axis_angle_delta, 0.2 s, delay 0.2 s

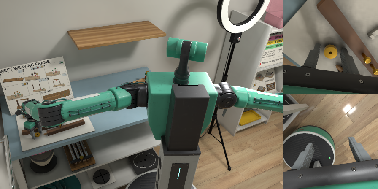R 336 -372 7, 0 0 -100, -16 -99 0, 76. L 140 782 23, 1 1 -100, 88 -47 0, 44. Base. Camera -1032 308 1151, 81 -9 -58, -7 -100 5

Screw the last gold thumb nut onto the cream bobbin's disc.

right position: 0.0 0.0 0.0; rotation: 0.84 0.54 0.02 0.1
left position: -0.1 0.0 0.0; rotation: -0.71 0.69 -0.16 0.1; gripper: 0.4
base: 0.0 0.0 0.0
